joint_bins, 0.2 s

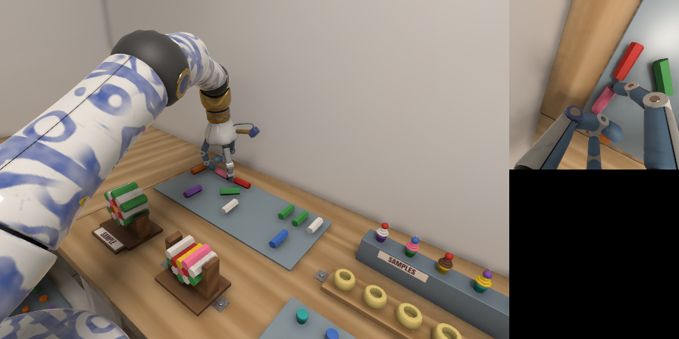R joints -9 61 17 50 -23 63 -141, 705 158 853, 17 -5 -98, -96 23 -18, 58, tips 0 29 103, 36 21 146, -36 20 147. Torso joints 481. Base. Camera 81 -240 1252, 79 39 -48, 47 -88 7

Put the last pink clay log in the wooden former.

128 129 128 129 128 126 128 105 128 128 127 128 128 128 128 128 128 128 128 128 128
